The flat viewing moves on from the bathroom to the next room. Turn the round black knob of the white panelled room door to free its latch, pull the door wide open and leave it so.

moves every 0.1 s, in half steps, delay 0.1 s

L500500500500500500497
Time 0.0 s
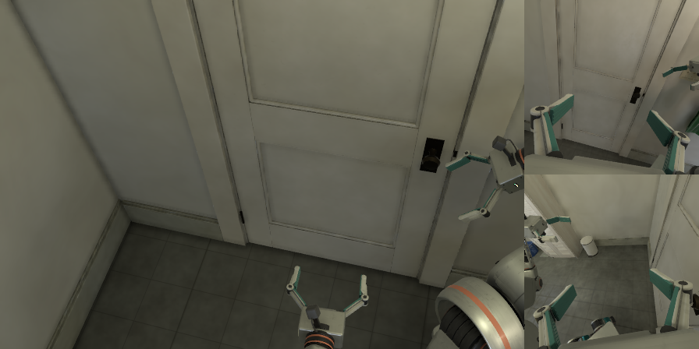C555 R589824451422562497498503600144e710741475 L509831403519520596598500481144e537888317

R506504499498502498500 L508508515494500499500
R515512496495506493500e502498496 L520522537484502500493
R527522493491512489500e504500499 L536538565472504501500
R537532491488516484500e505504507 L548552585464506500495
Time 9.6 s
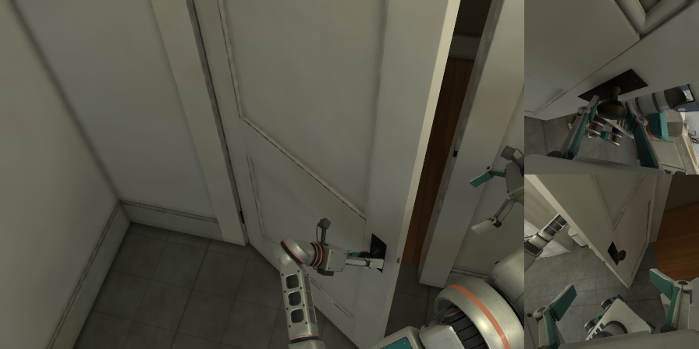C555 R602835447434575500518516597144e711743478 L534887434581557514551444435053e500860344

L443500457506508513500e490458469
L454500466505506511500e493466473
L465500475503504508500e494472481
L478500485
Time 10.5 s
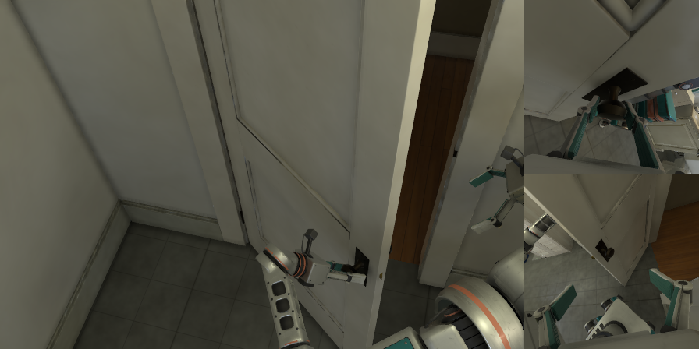C555 R602835447434575500518516597144e711743478 L526888428578561512550450429053e498853340

hold
hold
hold
hold
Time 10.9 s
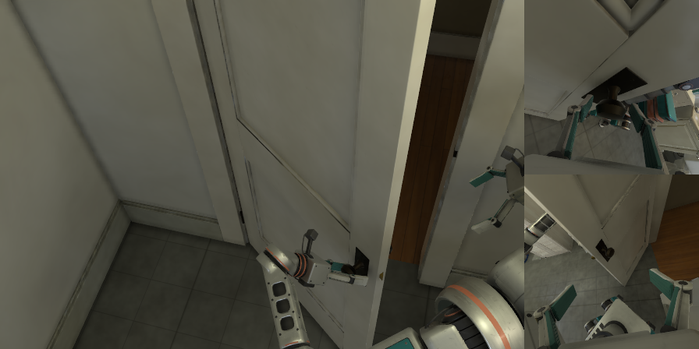C555 R602835447434575500518516597144e711743478 L526887428578561512551449430083e499852339

hold
L484494498
L459482493502500500500
L445454491500500500500
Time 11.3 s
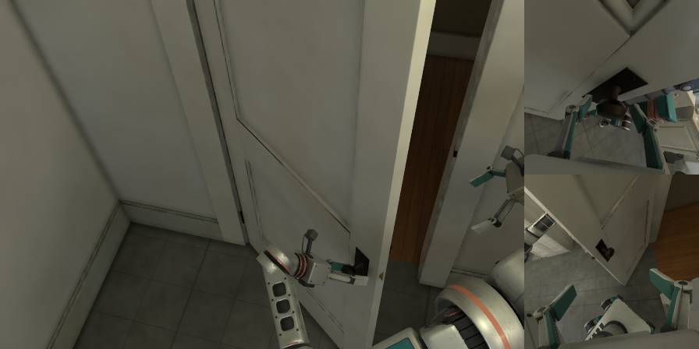C555 R602835447434575500518516597144e711743478 L525887428578562512551449431084e498851339

L450418496
L473386503498500502500
L497368508496502503500
L513362506496502503496
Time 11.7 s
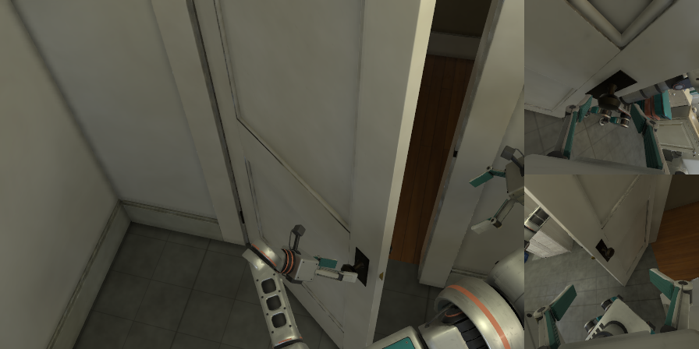C555 R602835447434575500518516597144e711743478 L518873427578562512552449431084e495845342

L522362501496500503500
L527362493498498504482e489472521
L530362486500496504500
L533364478503496504483
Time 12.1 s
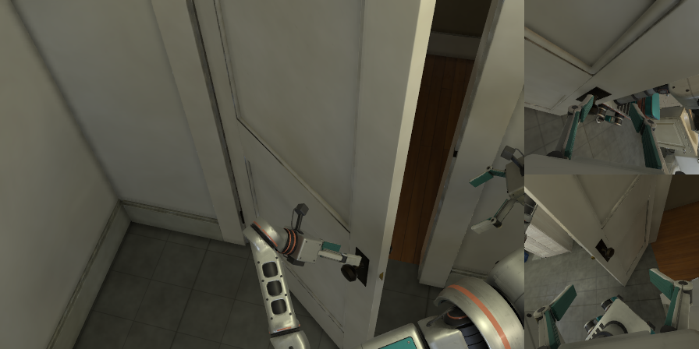C555 R602835447434575500518516597144e711743478 L521850427576565511553449432065e493840346

L534368472505494505500
L537370464507492505483
L541374459509488505500
L548378454511486507480e499476494
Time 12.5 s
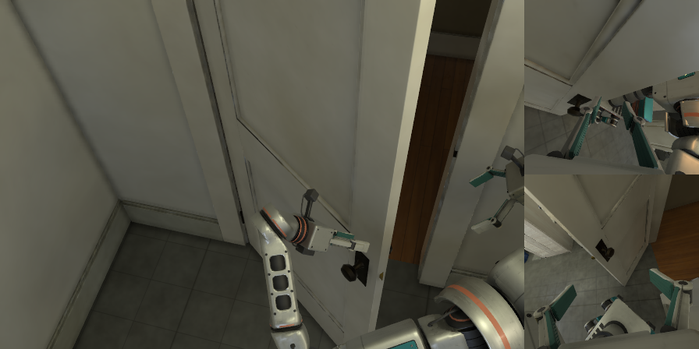C555 R602835447434575500518516597144e711743478 L527828423573567516558454433035e492834345

L555382450515482510500e499480494
L562390451519478512478e498484498
L572400455522472515500e498484502
L577416465524470517500e496480516
